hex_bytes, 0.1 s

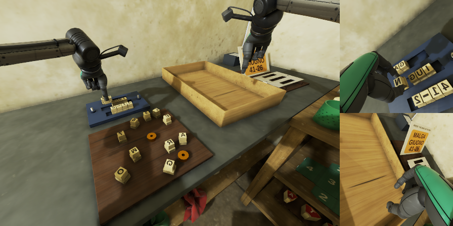R 286 165 518, 2 100 -1, 44 0 90, 20, tips 16 22 124, 15 71 126, 7 43 74, -10 41 66, -22 39 60. L -265 252 469, 0 100 -2, 52 -2 -85, 7, tips 15 -30 124, 16 -60 125, 7 -45 63, -10 -43 56, -22 -42 51. Base. Head 3 14. Camera 327, -1 59 81, 100 2 0

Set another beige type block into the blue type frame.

800800800800800800C96800800800800800800800800800800800800800800800800800800800800800FFF800800800800800800800800800800800800800800800800800800800800
